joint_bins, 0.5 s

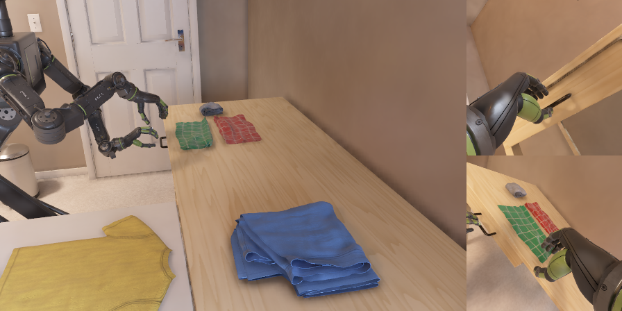R joints 48 47 -48 111 45 -62 27, 540 -165 911, 19 8 -98, 89 41 21, 46, tips 15 17 124, 21 77 125, 4 77 126, -13 77 121, -28 80 109. L joints 37 17 -102 63 -69 -85 134, 531 82 719, 93 0 -38, -38 1 -93, 28, tips 15 -25 124, 21 -68 125, 4 -68 125, -13 -69 122, -28 -71 109. Torso joints 392. Base. Camera 530 -1704 1423, 19 89 -41, 98 -21 -2

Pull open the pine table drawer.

128 128 128 128 128 128 128 121 128 128 128 128 128 128 128 128 128 128 128 128 128 128 128 128 121 129 112 128 133 136 74 128 128 128 128 128 128 128 128 128 128 128 128 128 128 128 128 128 128 128
